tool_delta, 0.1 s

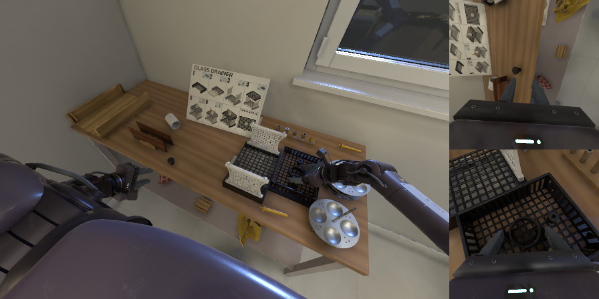R 328 643 389, -41 78 48, 76 0 65, 88. L -289 551 324, 32 71 63, -32 71 -63, 34. Base. Head 27 50. Camera 666, 0 77 63, 100 0 0

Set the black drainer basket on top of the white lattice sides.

R500500500500500500460 L500500500 B500500500
